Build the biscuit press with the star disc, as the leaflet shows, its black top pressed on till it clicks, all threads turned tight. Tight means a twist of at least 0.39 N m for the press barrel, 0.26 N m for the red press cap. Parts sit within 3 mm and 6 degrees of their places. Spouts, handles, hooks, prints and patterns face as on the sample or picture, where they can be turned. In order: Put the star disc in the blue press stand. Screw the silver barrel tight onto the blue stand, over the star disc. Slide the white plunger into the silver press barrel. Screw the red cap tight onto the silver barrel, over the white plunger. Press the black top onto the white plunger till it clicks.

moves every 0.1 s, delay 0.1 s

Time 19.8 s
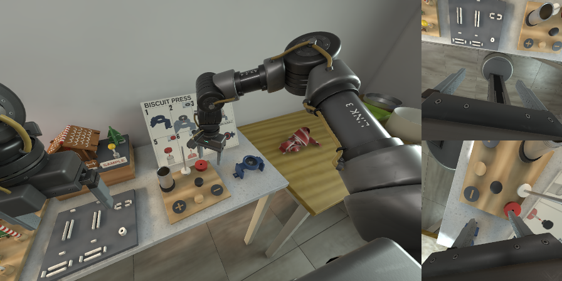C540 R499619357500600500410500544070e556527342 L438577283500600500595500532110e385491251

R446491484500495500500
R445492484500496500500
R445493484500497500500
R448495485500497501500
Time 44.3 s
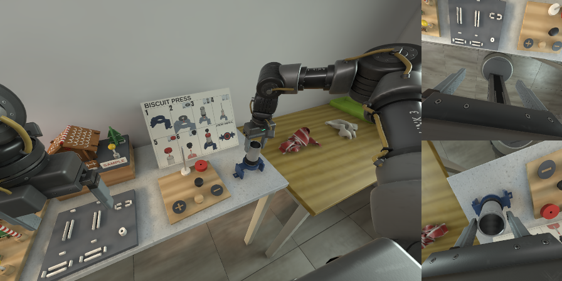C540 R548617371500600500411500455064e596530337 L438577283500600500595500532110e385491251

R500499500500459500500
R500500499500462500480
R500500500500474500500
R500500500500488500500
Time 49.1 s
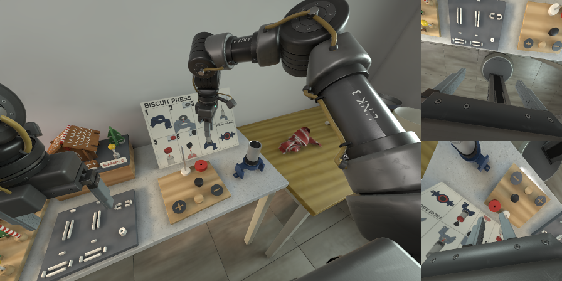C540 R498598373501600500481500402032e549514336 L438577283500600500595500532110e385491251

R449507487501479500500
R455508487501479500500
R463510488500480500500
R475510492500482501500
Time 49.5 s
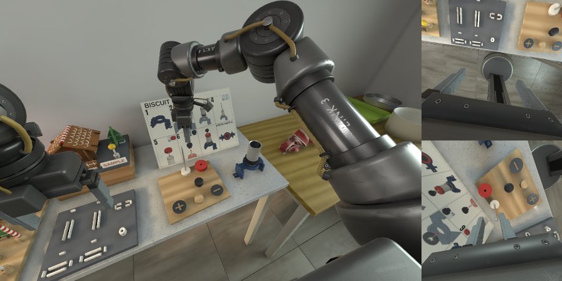C540 R479601368501600500511500401032e531516332 L439577283500600500595500532110e385491251

R487510496500485501500
R496507499500491501500
R499504499500496500500
hold
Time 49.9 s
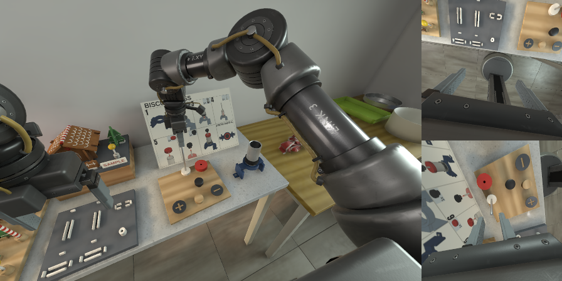C540 R473604366500600500528500404032e525519330 L438577283500600500595500532110e385491251

hold
hold
hold
hold
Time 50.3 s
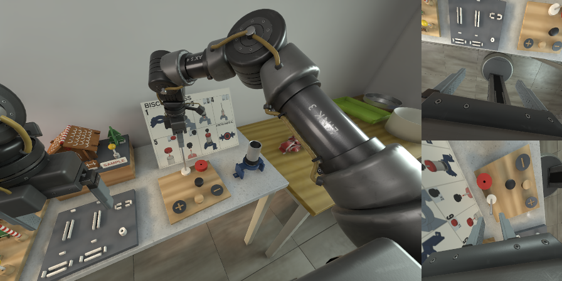C540 R473604366500600500529500404032e524519330 L439577283500600500595500532110e385491251

hold
R501502500
R501506501
R501513501
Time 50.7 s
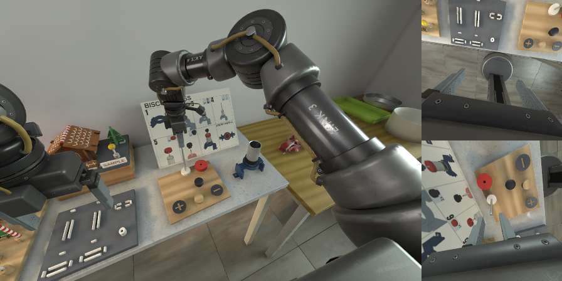C540 R473605366500600500529500404032e524519330 L439577283500600500595500532110e385491251

R501519501
R500522500
R500521500
R500516499
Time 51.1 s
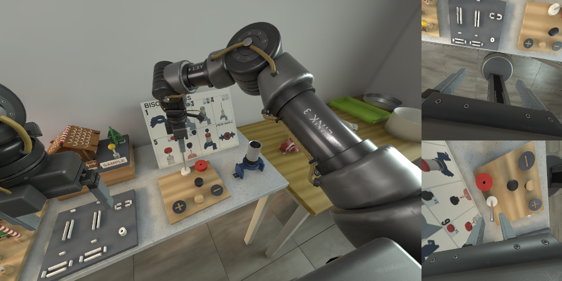C540 R473612366500600500529500404032e524523332 L438577283500600500595500532110e385491251

R500510500
R500505500
hold
hold
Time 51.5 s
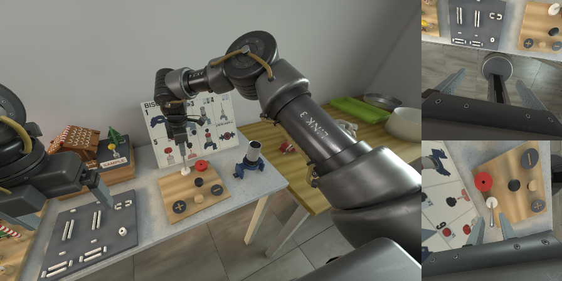C540 R473616366500600500529500404032e524526334 L438577283500600500595500532110e385491251

R501499500500500500468
hold
hold
R500500499
hold
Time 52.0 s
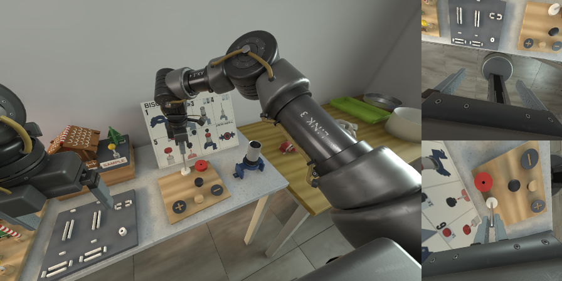C540 R473616366500600500529500404008e525526334 L438577283500600500595500532110e385491251

hold
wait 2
R500496500500496500500
R501490500500491500500
R503479501500485500500
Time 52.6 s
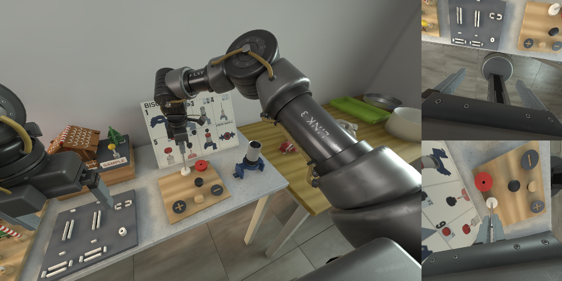C540 R473615366500600500532500405007e525526333 L438577283500600500595500532110e385491251

R508471500500482500500
R519464501500480500500
R531462501500479500500e531471498
R541462503500479500500e541474501
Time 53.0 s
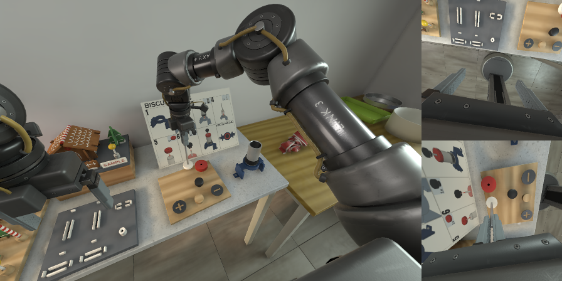C540 R479603367500600500555500416007e528517331 L439577283500600500595500532110e386491251

R547465503499480500500
R550469504499480500500e546477498
R550471503500479500500e546480497
R551473503500479500500
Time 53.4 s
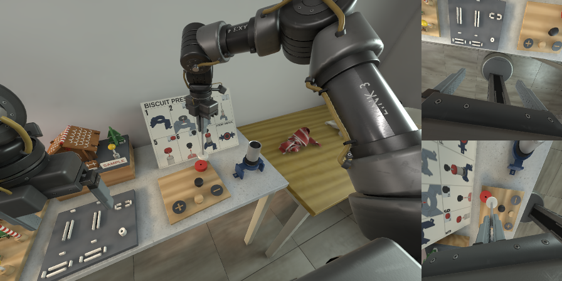C540 R500589368499600500579501439007e551505331 L438578283500600500595500532110e385491251

R552474503500479499500
R553475503500479499500
R552476503500479500500
R553477503500479500500e539489487
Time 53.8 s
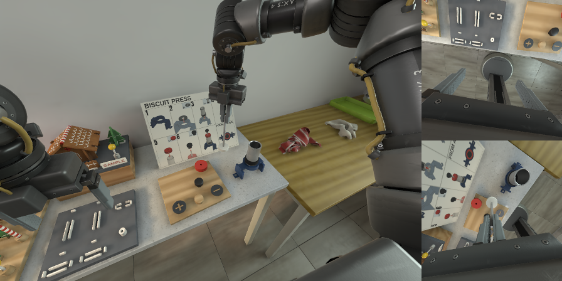C540 R521579370500600500593500464007e567498326 L438578283500600500595500532110e385491251

R554479503500479500500e537491487
R551483503500479499500
R547487503500479499500
R536496502500479499500
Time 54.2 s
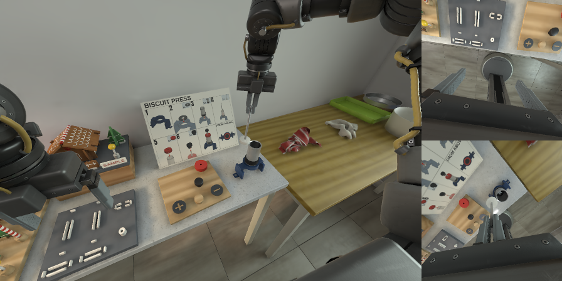C540 R541571371500600500600500493007e581494321 L438577283500600500595500532110e385491251

R525504502500480500500
R513510501500483500500
R505511501500488500500e509509506
R501507500500493500500e505509507
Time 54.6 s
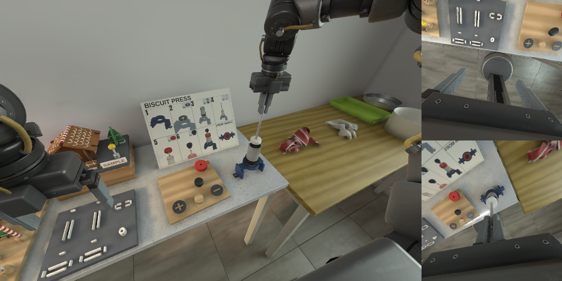C540 R548574371500600500599500515007e585494320 L438577283500600500595500532110e385491251

hold
hold
hold
hold
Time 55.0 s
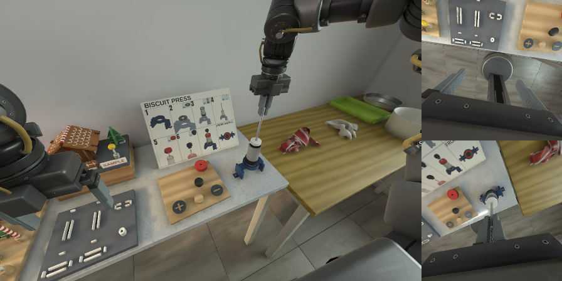C540 R548575371500600500598500519007e587497321 L438577283500600500595500532110e385491251

hold
hold
R500502500
R499503499
R499504498
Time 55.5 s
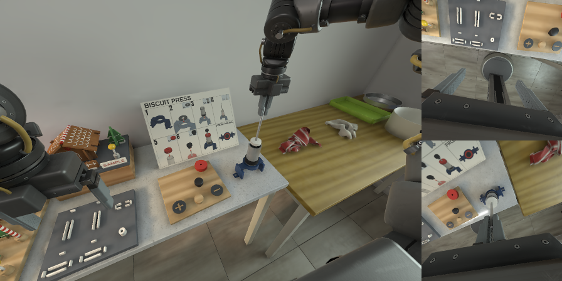C540 R548575371500600500598500519007e587497321 L438577283500600500595500532110e385491251

R500505499
R501507500
R501508500
R500510500
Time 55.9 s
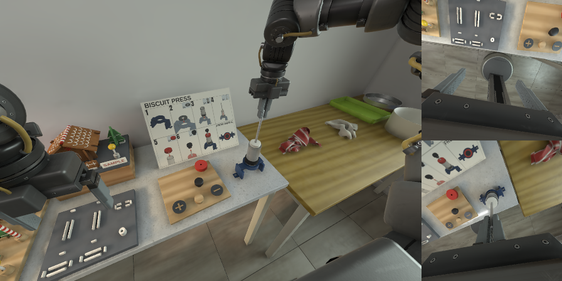C540 R548578371500600500598500519007e588498322 L438577283500600500595500532110e385491251

R500513500
R499520499
R499527499
R500532500e508523514
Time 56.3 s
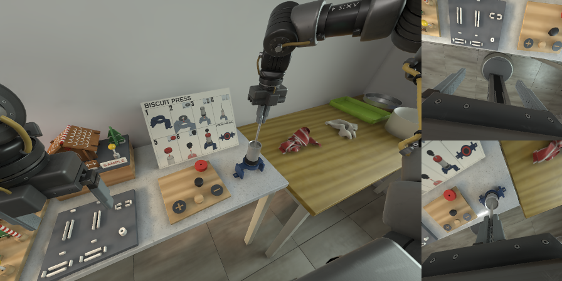C540 R548584371500600500598500519007e589501324 L438577283500600500595500532110e385491251

R501535500e508525515
R501534500e506523513
R500530500e504521512
R499523499500500500500e504520510
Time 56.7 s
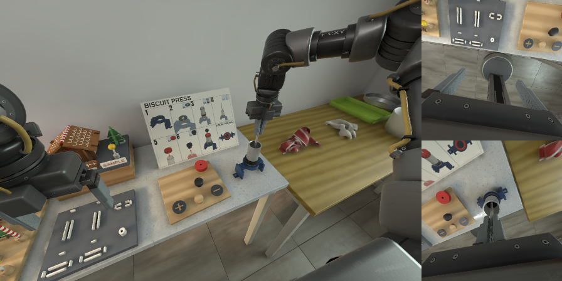C540 R548598371500600500598500519007e592510329 L438577283500600500595500532110e385491251

R500516499e504515507
R500511499e502510505
R500506500500500500517
hold
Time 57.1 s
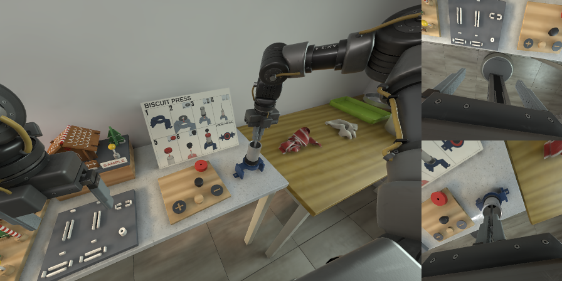C540 R548605371500600500598500519007e593516332 L438577283500600500595500532110e385491251

hold
R500500500
hold
hold
R500495500
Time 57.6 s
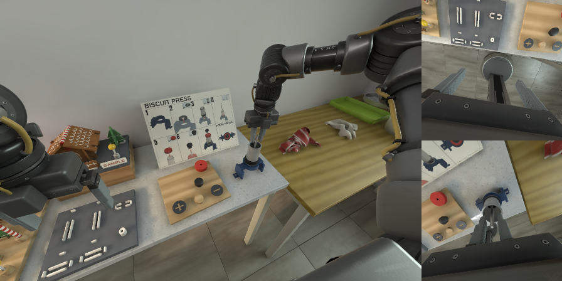C540 R548605371500600500598500519024e593517333 L438578283500600500595500532110e385491251

R500488500500501500500
R499475500
R497466500500502500500
R492462500500503500500
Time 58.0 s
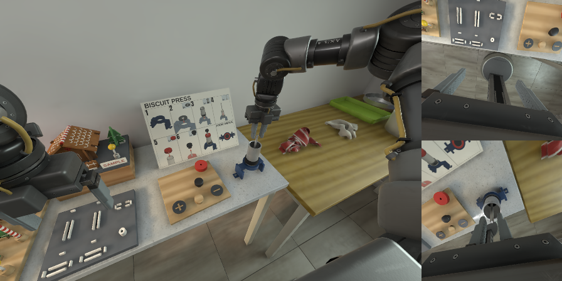C540 R548596371500600500599500517024e593512331 L438578283500600500595500532110e385491251

R487466500500504500500
R478481501500505500500
R469497502500505500500
R461517503500506499500
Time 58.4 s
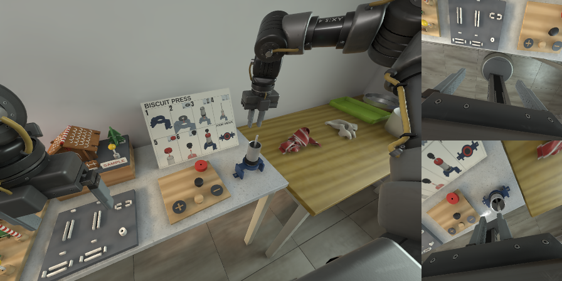C540 R541588372500600500599500511024e588508330 L438578283500600500595500532110e385491252

R456529503500507500540e464514516
R455538503500508500540
R456541502500509500540
R458542502500508500537
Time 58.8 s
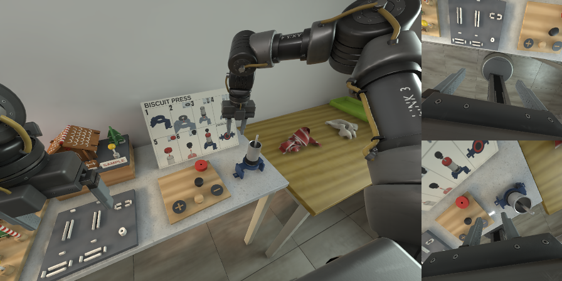C540 R524599372500600500600500501048e574513335 L439577283500600500595500532110e385491251

R459543502500507501500
R460544503501507501500
R461544502501506501500
R462545502500505500500
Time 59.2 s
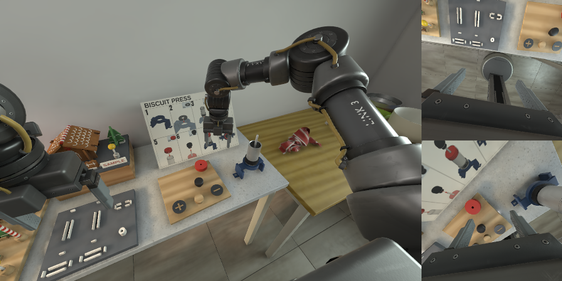C540 R508617373500600500600500491078e559525342 L438577283500600500595500532110e385491251

R463545502500504500500
R468541502501504500500
R476534501
R485525501501502501500
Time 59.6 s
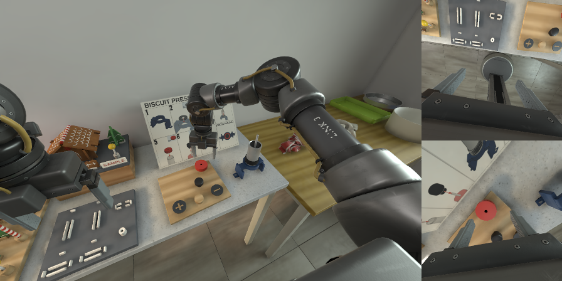C540 R494634374501600500599499485078e544539344 L439577283500600500595500532110e386491251

R493516500500501501500e489509499
R498507500e495501499
Re499500500
R500500500
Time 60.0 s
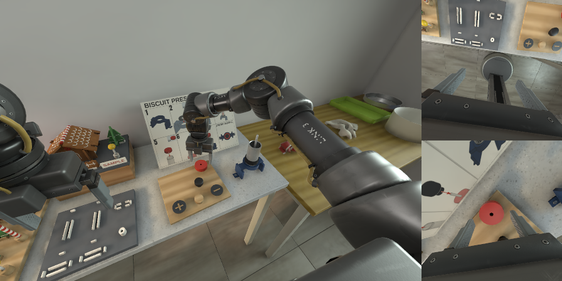C540 R491640374500600500599500484078e538544344 L438577283500600500595500532110e385491251

hold
hold
hold
hold
R500503500
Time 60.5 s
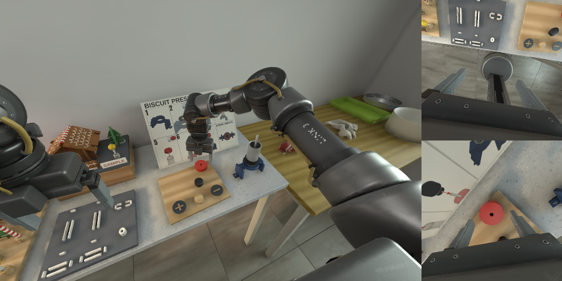C540 R491640374500600500599500484078e539544344 L438578283500600500595500532110e385491251

R501508501
R501515501
R500519501
R500517500
